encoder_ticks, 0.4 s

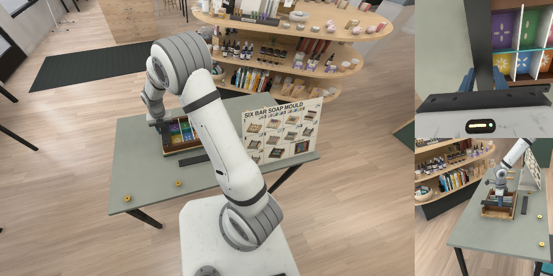R joints -29 38 100 0 42 24, 544 266 933, 0 0 -100, 9 -100 0, 38. Torso joints 540. Base. Camera -4 137 1563, 59 -11 -80, -18 -98 0
1719,2476,3185,2043,2529,2323,38,540,0,0,2048

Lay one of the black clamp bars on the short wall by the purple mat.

1719,2479,3187,2042,2522,2325,0,540,0,0,2048
